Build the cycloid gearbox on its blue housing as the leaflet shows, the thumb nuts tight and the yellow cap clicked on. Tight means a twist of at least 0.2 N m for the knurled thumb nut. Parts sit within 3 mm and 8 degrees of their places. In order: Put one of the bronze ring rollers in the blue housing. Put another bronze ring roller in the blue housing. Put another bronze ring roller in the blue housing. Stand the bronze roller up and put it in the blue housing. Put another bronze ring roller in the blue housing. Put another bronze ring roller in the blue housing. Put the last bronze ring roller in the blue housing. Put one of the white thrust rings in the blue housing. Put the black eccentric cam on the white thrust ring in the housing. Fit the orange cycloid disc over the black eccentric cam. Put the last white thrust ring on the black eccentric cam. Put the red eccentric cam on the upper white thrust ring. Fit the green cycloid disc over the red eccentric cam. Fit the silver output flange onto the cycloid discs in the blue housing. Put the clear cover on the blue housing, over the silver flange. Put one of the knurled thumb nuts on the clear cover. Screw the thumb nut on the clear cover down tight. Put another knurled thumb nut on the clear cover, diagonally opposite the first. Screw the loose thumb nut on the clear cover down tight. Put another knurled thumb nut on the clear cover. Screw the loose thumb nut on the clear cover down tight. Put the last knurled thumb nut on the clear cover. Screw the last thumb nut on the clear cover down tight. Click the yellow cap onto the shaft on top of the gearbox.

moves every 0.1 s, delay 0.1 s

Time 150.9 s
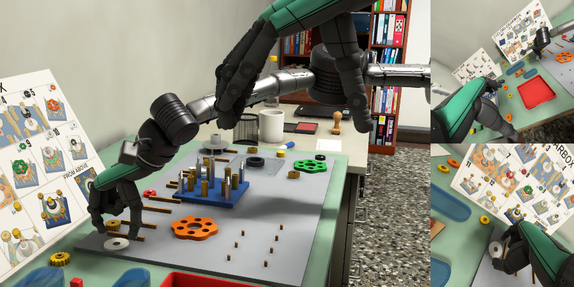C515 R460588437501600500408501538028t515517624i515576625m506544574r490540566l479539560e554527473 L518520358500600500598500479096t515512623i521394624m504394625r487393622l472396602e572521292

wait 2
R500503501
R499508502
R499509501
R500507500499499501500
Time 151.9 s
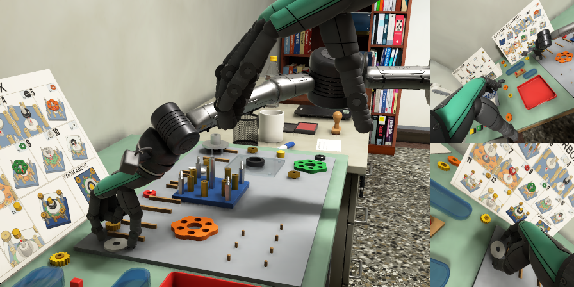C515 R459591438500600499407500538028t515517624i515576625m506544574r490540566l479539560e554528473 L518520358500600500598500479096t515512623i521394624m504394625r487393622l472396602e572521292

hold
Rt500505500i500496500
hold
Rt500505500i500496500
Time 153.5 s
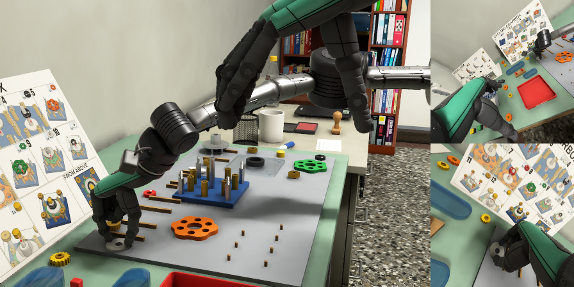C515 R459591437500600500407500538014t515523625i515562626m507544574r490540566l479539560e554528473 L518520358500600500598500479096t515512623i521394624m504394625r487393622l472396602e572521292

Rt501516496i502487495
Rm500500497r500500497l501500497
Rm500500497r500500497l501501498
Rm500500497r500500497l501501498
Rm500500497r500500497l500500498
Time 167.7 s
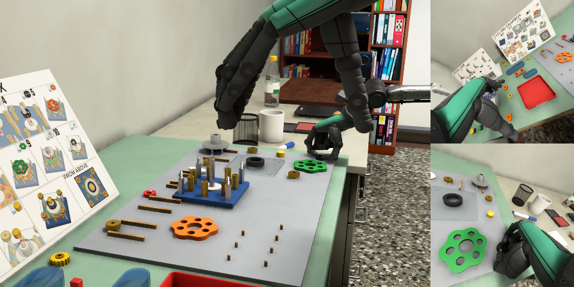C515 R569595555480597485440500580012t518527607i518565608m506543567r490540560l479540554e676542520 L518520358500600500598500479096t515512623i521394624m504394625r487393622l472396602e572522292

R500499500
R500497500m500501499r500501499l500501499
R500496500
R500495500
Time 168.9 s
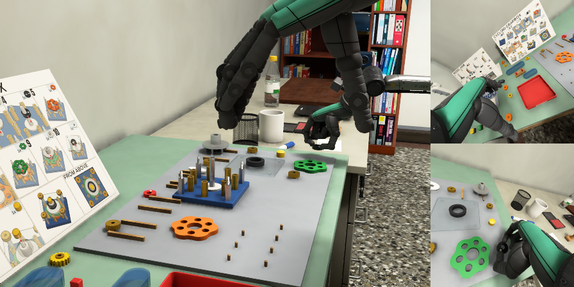C515 R565586551480597486443500582013t518527607i518565608m506544565r490541558l478541552e674541521 L518520358500600500598500479096t515512623i521394624m504394625r487393622l472396602e572522292

R462486466501509500500t499503498i500495498m500500499r499501499e459489526
R461488465501510500500t499504498m500501499l500501499e452487526
R461488465500510500500t500505498i501494498m500501498
R461486465500510500500t500505497i501493497r500501499
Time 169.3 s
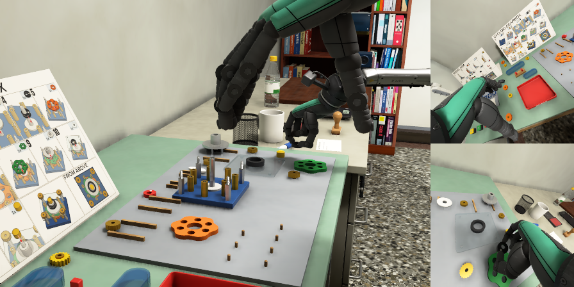C515 R548581537479597489455500589013t517527607i517565608m506545564r490542557l478542552e658537532 L518520359500600500598500479096t515512623i521394624m504394625r487393622l472396602e572522292

R461488464500510500500t500506497i501492497l500500499
R461487464500510500500i501491496r500501499
R461487464500510500500
R461487464499510501500
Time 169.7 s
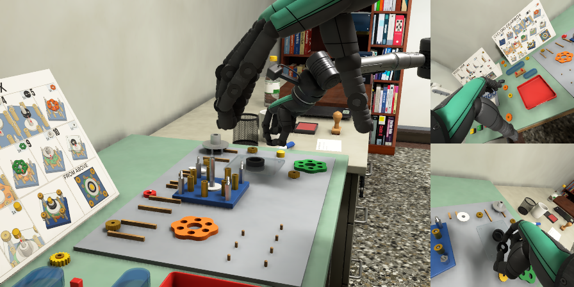C515 R532576523478597493468500595013t517528607i517565608m506545563r490543556l478542551e631527539 L518520359500600500598500479096t515512623i521394624m504394625r487393622l472396602e572521292

R461488464499510501500
R461488464500510501500e438477480
R462487464500509501500e441481474
R463487465500509501500e447485471
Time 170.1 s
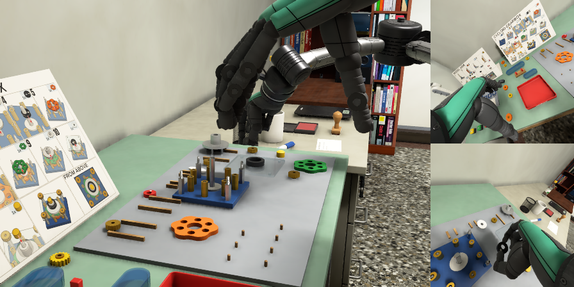C515 R515571508476597496483500599013t517528607i517565608m506545563r490543556l478542551e604518534 L518520359500600500598500479096t515512623i521394624m504394625r487393622l472396602e572521292

R465490467499509501500
R470497473500507501500
R478506479500505501500
R488512488
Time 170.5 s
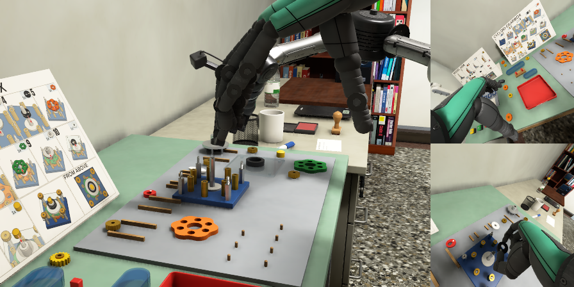C515 R500569496475597498495500600013t517528607i517565608m506545563r490543556l478542551e583513522 L518520358500600500598500479096t515512623i521394624m504394625r487393622l472396602e572522292

R496513496500501500500
R500508500t500505497i502492497
Rt499502498i501495498
Rt499501498i501496498
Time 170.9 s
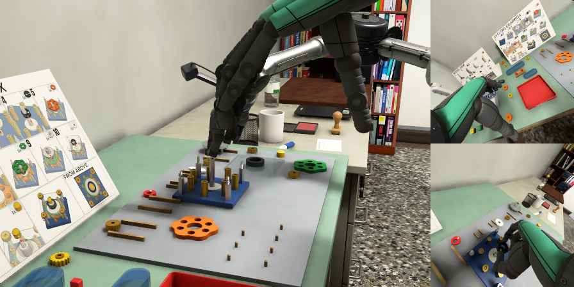C515 R498573494475597499497500600013t517528607i518565608m506545563r490543556l478542551e579515519 L518520359500600500598500479096t515512623i521394624m504394625r487393622l472396602e572522292

Rm500500501r500500501l501500501
hold
Ri500496499m500499501
hold
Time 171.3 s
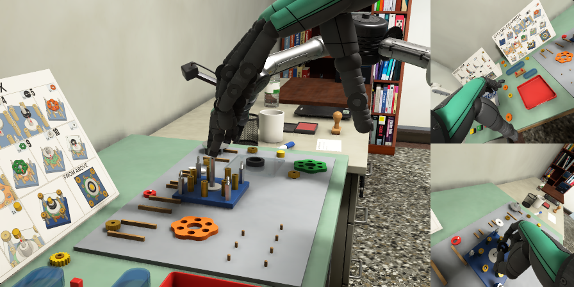C515 R498573494475597499497500600013t517527606i518565608m506545564r490543557l478542552e579515519 L518520358500600500598500479096t515512623i521394624m504394625r487393622l472396602e572522292

hold
R500501501499500496500
R500502501499500489500
R500503500499500488500
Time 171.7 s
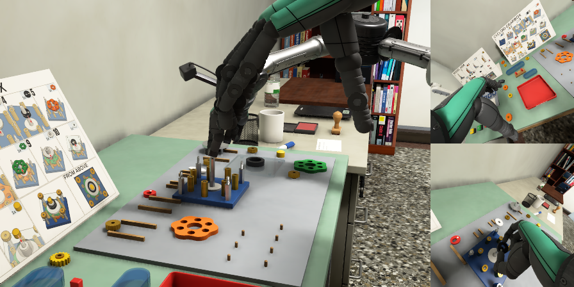C515 R498573494479598498497501600013t517527606i517565608m506544564r490543557l478542552e578515519 L518520358500600500598500479096t515512623i521394624m504394625r487393622l472396602e572522292

R501503500
R501503500500500498500
R501503501
R500503501
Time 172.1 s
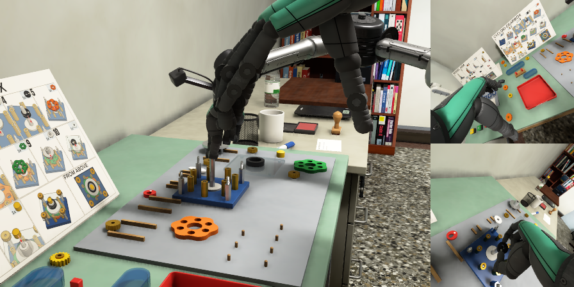C515 R499575494488599497497502600013t517527606i517565608m506544564r490543557l478542552e576515516 L518520358500600500598500479096t515512623i521394624m504394625r487393622l472396602e572522292

R500504500
R500504500
R500504500
R500502500
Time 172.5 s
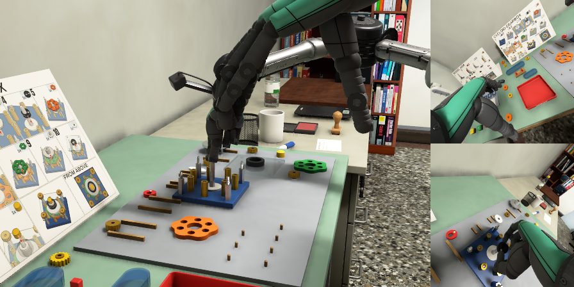C515 R499576494488599497497502600013t517527606i517565608m506544564r490543557l478542552e576516516 L518520358500600500598500479096t515512623i521394624m504394625r487393622l472396602e572522292

hold
hold
R501503500500500503500
R501505500499500506500
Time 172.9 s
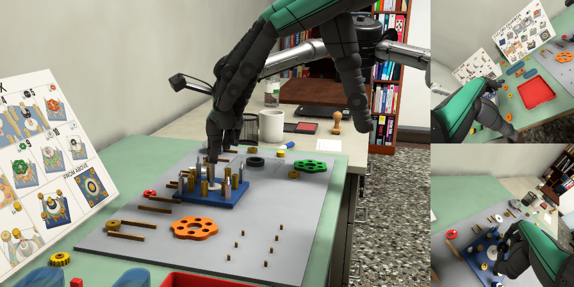C515 R499577494488599497497502600013t517527606i517565608m506544564r490543557l478542552e576516516 L518520358500600500598500479096t515512623i521394624m504394625r487393622l472396602e572522292

R501507500499500507500
R501508500500499507500
R501512500500500506500
R500514500500500504500
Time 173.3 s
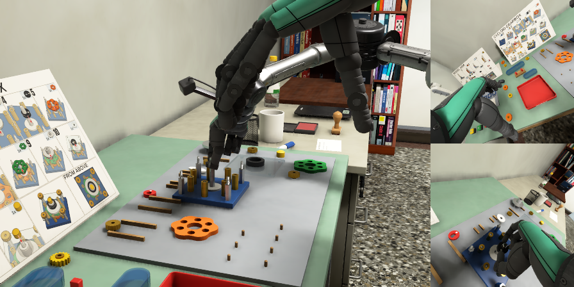C515 R499580494478597497496502600013t517527606i517565608m506544564r490543557l478542552e578518519 L518520358500600500598500479096t515512623i521394624m504394625r487393622l472396602e572522292

R500515500500500502500
R500513500
R501508500
hold
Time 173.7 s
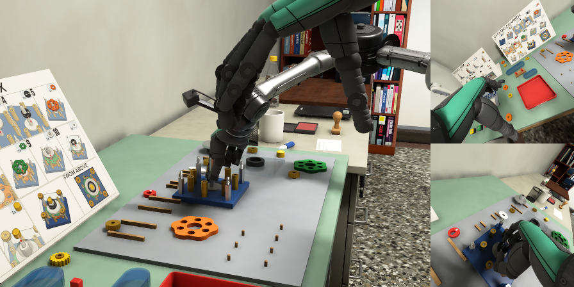C515 R499586494475597497496502600013t517527606i517565608m506544564r490543557l478542552e578521520 L518520358500600500598500479096t515512623i521394624m504394625r487393622l472396602e572522292

hold
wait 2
R500500500t501501499i501497498
R500501500t500501500i500499500
Rt500499500i500501500
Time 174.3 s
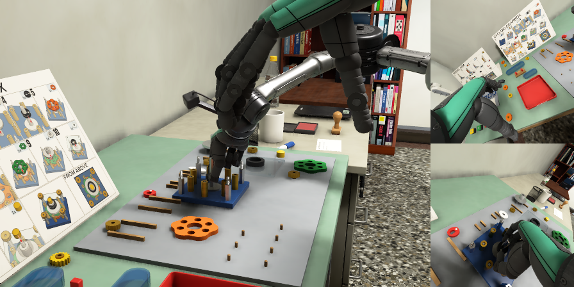C515 R499587494475597497496502600013t517527606i518565608m506544564r490543557l478542552e578521520 L518520358500600500598500479096t515512623i521394624m504394625r487393622l472396602e572522292

R500501500t499498500
R500500500t499497500i499502500
R500499500t500498500i500503500m500500502r500499502l500499501
R500498500t501500500m500499506l500500503
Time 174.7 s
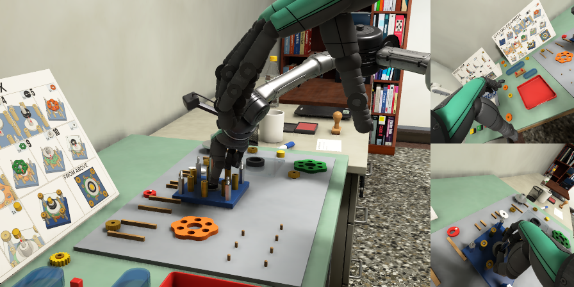C515 R499587494475597497496502600016t516525606i517566608m506544564r490543557l478542552e578521520 L518520358500600500598500479096t515512623i521394624m504394625r487393622l472396602e572522292

R500496500
R500489500t500501500r500500502l500500502
R501479500
R501465500i500500499m500500503r500500502l500500502
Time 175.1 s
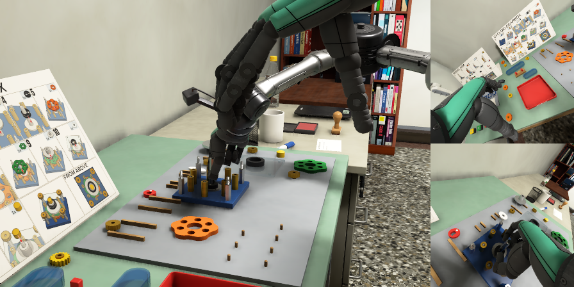C515 R499584494475597497496502600016t517525606i517568608m506543570r490542560l478541555e578520520 L518520358500600500598500479096t515512623i521394624m504394625r487393622l472396602e572522292

R500455500m500500503r500500503l500500502
R500455499m500500503r500500502l501498503
R501463498500499499500t500497500i499503500m500500502r500500502l501498503e502483497
R500478493501495499500t499492501i498508500r500500502
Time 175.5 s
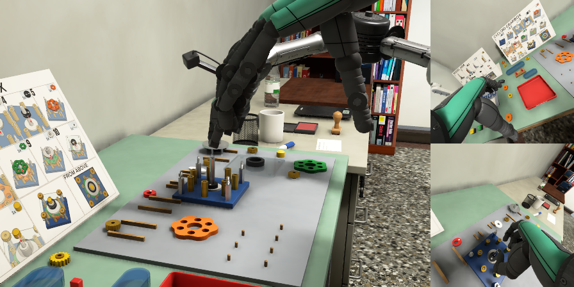C515 R499566494475597497496502600015t517525606i517568607m506543573r490542562l478540557e580514520 L518520358500600500598500479096t515512623i521394624m504394625r487393622l472396602e572522292

R498493486501491499500t498487506i498513506
R497506478502488498500t498485513i498516514r500499501l500500501
R497513474503485497500t499485516i499517517r500499501
R496516471503483497500t502482512i500517511
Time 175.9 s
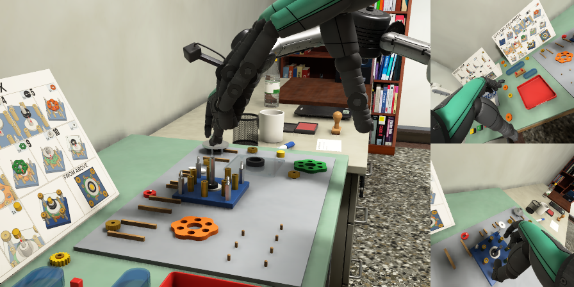C515 R498565487478598496482500598038t515511615i515585618m506543574r490542564l478539559e579511518 L518520359500600500598500479096t515512623i521394624m504394625r487393622l472396602e572522292

R496516471502483497500t502488506r500499501
R497516471501483497500t501493502r500499501
R497517471501483498500t498497500
R497517471501482498500t498498500
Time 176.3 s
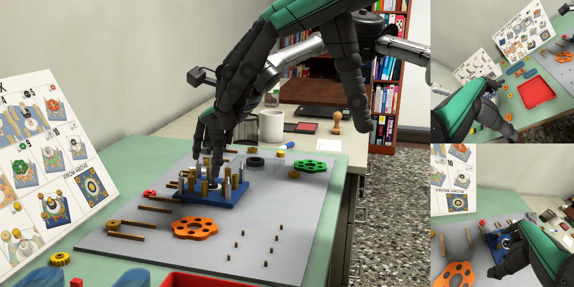C515 R496572475484599494458499591060t517496625i515599625m506543574r490540566l478539560e575513515 L518520358500600500598500479096t515512623i521394624m504394625r487393622l472396602e572522292

R497517471501482498500
R497516472501483498500
R497516472501483498500
R497515476500485498500
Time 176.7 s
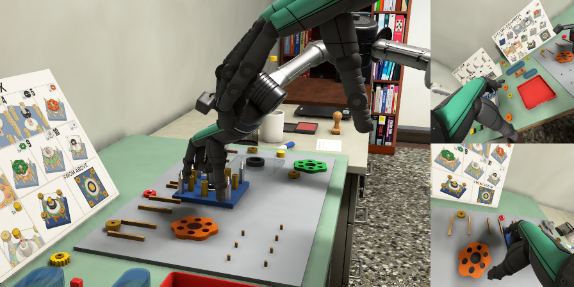C515 R495579462490599492436499577061t515494625i515599625m506543574r490540566l478539560e571515511 L518520358500600500598500479096t515512623i521394624m504394625r487393622l472396602e572522292

R498515480500488499500
R499514488500493499500
R500512494500497500500
R500507498499499500500
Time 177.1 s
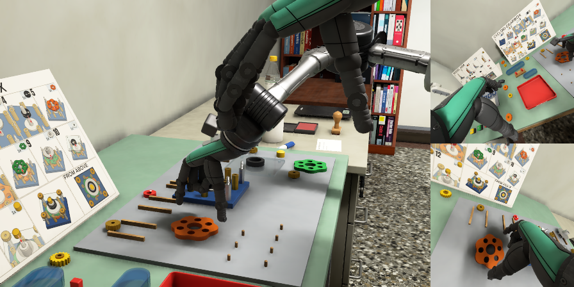C515 R494585455493599491425501566061t515495625i515599625m506543574r490540566l478539560e568518508 L518520358500600500598500479096t515512623i521394624m504394625r487393622l472396602e572522292

R500503500
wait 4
Ri500501500
Rt500498500i500502500
Rt500496499i500505499
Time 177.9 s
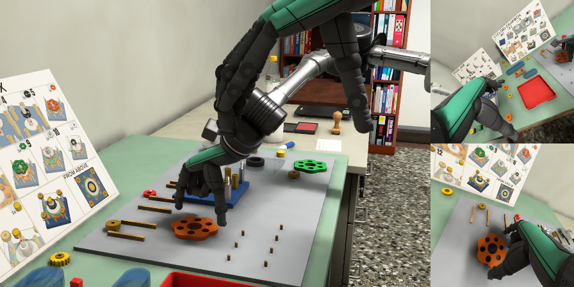C515 R494587455493599490425501566062t515495625i515599625m506543574r490540566l478539560e568519508 L518520358500600500598500479096t515512623i521394624m504394625r487393622l472396602e572522292

Rt500494499i500505499
Ri500504499
hold
hold
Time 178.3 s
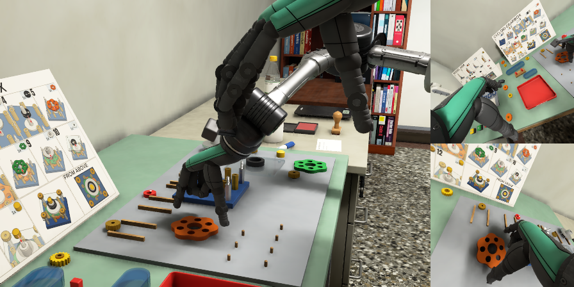C515 R494587455493599490425501566070t515489623i515604624m506543574r490540566l478539560e568519508 L518520358500600500598500479096t515512623i521394624m504394625r487393622l472396602e572522292

hold
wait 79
R500501499502499499500t500507501i500494501
R500503498505497497500t500508502i500492502
R499506498506496495500t500505501i500495501
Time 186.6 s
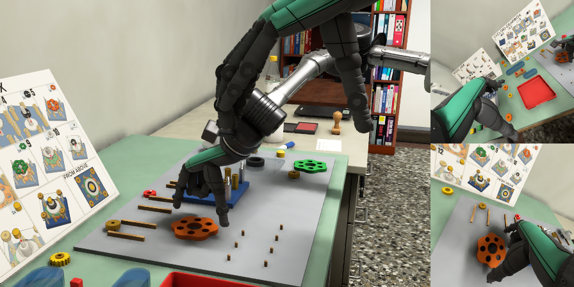C515 R494587455494600492424501565066t515492624i515602625m506543574r490540566l478539560e568519508 L518520359500600500598500479096t515512623i521394624m504394625r487393622l472396602e572522292

R499508498506496495500
R500510499505498497500
R500510499502499499500
R500506500
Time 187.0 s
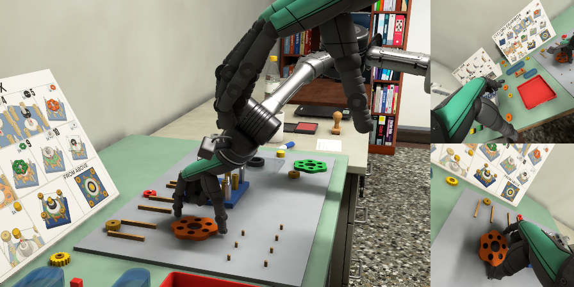C515 R494591454500600500421500562061t515495624i515599625m506543574r490540566l478539560e565520504 L518520358500600500598500479096t515512623i521394624m504394625r487393622l472396602e572522292

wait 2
R500500500t500505500i500494500
hold
Ri500495500
Rt500505500i500495500
Rt500505500i500494500
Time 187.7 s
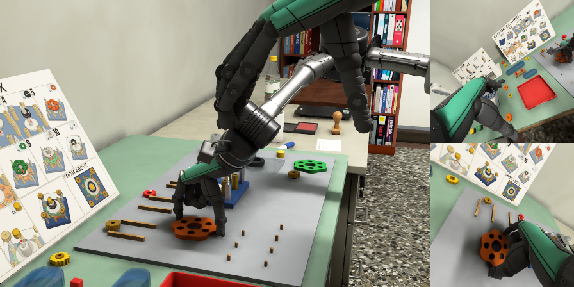C515 R494592454500600499421501561055t515498624i515594625m506543574r490540566l478539560e565520504 L518520358500600500598500479096t515512623i521394624m504394625r487393622l472396602e572522292

Rt500505500
Ri500495501
Rt501515501i501485501m500500498r500500498l501500498
Rt501525500i502475499m500500497r500500497
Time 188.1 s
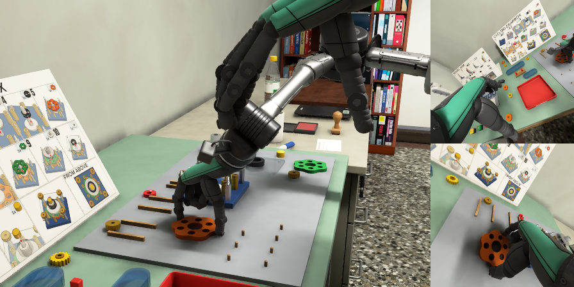C515 R494592454500600499421501561052t515500624i515591625m506543574r490540566l478539560e565520504 L518520358500600500598500479096t515512623i521394624m504394625r487393622l472396602e572522292

R501495500t501528499i502472498m500500497l501500497
R501485500t501528499i502472498m500500497r500500497
R500472502t501528498m500500497r500500497l501500498e504484502
R500463504m500500497l501500498
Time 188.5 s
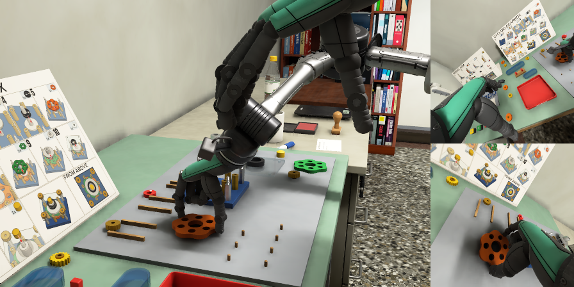C515 R494589454500600499421501561049t515502624i515590626m506543570r490540563l479539557e565519504 L518520358500600500598500479096t515512623i521394624m504394625r487393622l472396602e572522292

R503464513500501500500m500500497r500500497l500500498
R505471527500502499500
R506477540500504500500m500500497r500501497l500500498
R508479547500504500500
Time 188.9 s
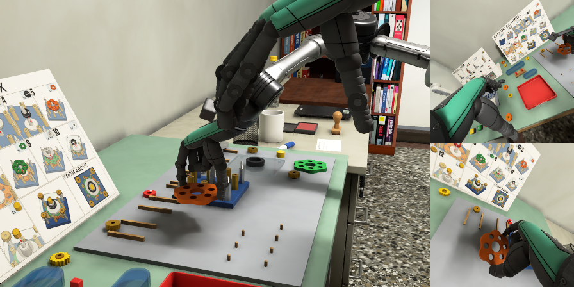C515 R495575460500600500422500563049t515502624i515590626m506543567r490540559l479539554e570512509 L518520358500600500598500479096t515512623i521394624m504394625r487393622l472396602e572522292

R509479549500504500500m500500497l500501498
R509479550500504500500
R508481547501504500500m500501498r499501499
R507483543501504500500
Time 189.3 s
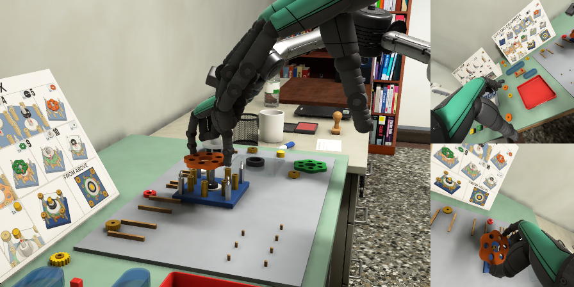C515 R499567480499600499426500567049t515502624i515590626m506543564r490541558l479540552e582510521 L518520358500600500598500479096t515512623i521394624m504394625r487393622l472396602e572522292

R505493533500503500500m500502499l500501499
R504511522500502500500r500501499
R502527512e504508505
R501535505e500508502
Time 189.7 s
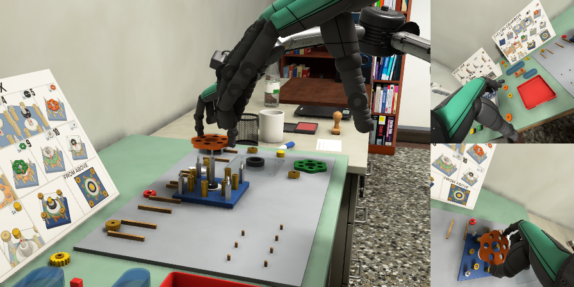C515 R501565495499600499429500570050t515502624i515590626m506545562r490542557l478541552e590512527 L518520358500600500598500479096t515512623i521394624m504394625r487393622l472396602e572522292

R500532501
R500523499
R500513499
R500505500
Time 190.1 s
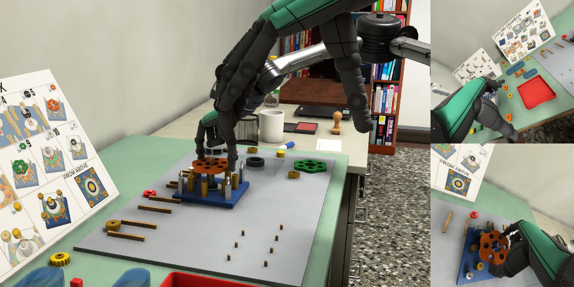C515 R501578496500600500429500570050t515502624i515590626m506545562r490542556l478541551e589515527 L518520358500600500598500479096t515512623i521394624m504394625r487393622l472396602e572521292

hold
hold
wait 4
R500500500
R501502499498499501500
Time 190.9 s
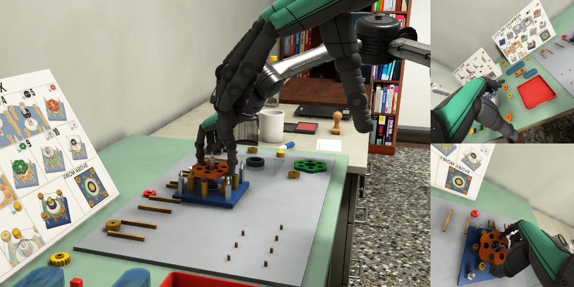C515 R501579496499600500429500570050t515502624i515590626m506545562r490542556l478541551e589516527 L518520358500600500598500479096t515512623i521394624m504394625r487393622l472396602e572521292

R501504499
R500504500498499501500
R500505500
R500505500
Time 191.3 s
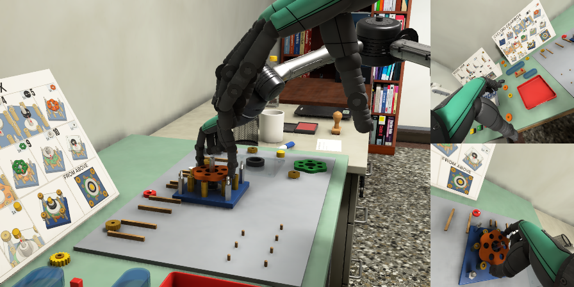C515 R501581496498600497428501570050t515502624i515590626m506545562r490542556l478541551e590517528 L518520358500600500598500479096t515512623i521394624m504394625r487393622l472396602e572521292

R500505500
R500504500
R500504500
R501504500
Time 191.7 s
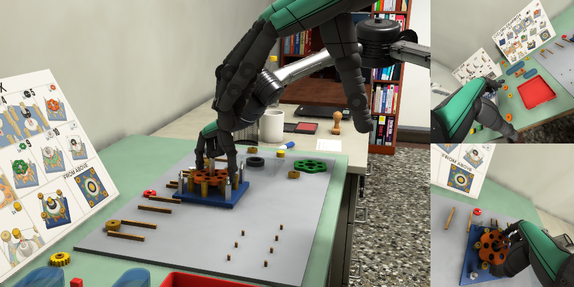C515 R501583496498600497428501569050t515502624i515590626m506545562r490542556l478541551e590518528 L518520358500600500598500479096t515512623i521394624m504394625r487393622l472396602e572521292

R501505500
R500505500
R500505500
R500504500
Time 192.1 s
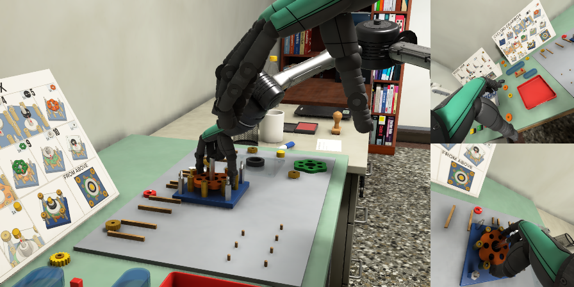C515 R501585496498600497428501569050t515502624i515590626m506545562r490542556l478541551e589518528 L518520358500600500598500479096t515512623i521394624m504394625r487393622l472396602e572521292

R500504500
R500505500
R500504500
hold
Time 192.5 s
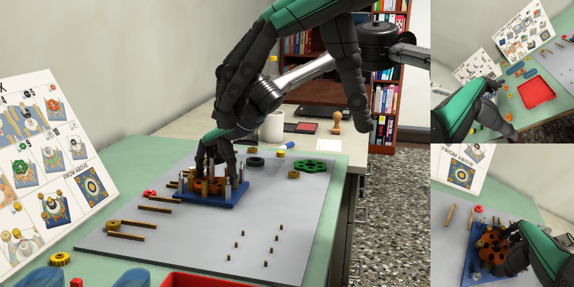C515 R501587496498600497428501570050t515502624i515590626m506545562r490542556l478541551e589519528 L518520358500600500598500479096t515512623i521394624m504394625r487393622l472396602e572521292

hold
hold
R501499500t501521500i501479499r500501500
R501498500t500507500i500493500
R500499500t500499500i500501500r500499500
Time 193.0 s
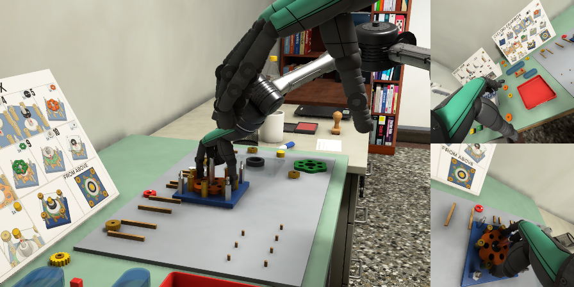C515 R501587496498600497428501569051t515502624i515590625m506545562r490543556l478541551e589519528 L518520358500600500598500479096t515512623i521394624m504394625r487393622l472396602e572521292

R500498500t500499500i500501500r500499500
R500490499t500498500i500502500
R500478500t500498500i500502500
R501464500t500498500i500502500
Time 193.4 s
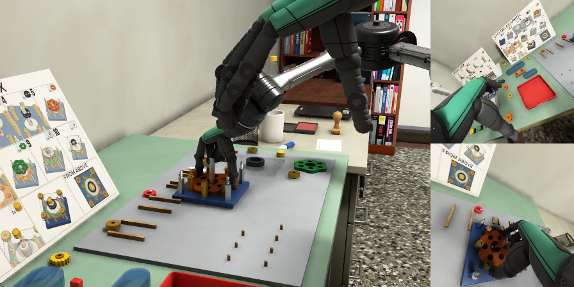C515 R501584496498600497428501569054t515500624i515592625m506545562r490542556l478541551e589519528 L518520359500600500598500479096t515512623i521394624m504394625r487393622l472396602e572521292

R501455500i500502500m500499505r500500503l500499501
R500457502m500499506r500499504l501498505
R499466506500500500500t500504500i500497500m500498511r500499509l501498508
R495486516498499502500t500509500i500491500e508497504
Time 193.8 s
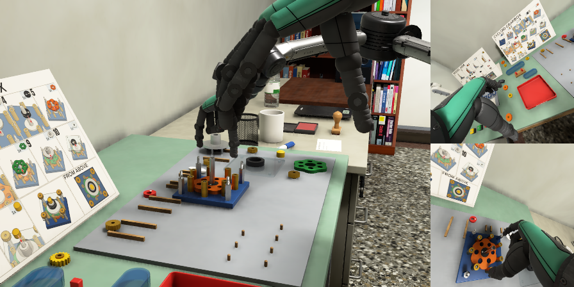C515 R501567496498600497428500569057t515498624i515594625m506544567r490541559l478540554e591514528 L518520358500600500598500479096t515512623i521394624m504394625r487393622l472396602e572521292

R492505527497498503500t500513500i500488500e513503508
R489518538496497504500t500512500i500488500r500500502
R488523544495496505500t500512500i500490500
R488526546495496506500t501505500
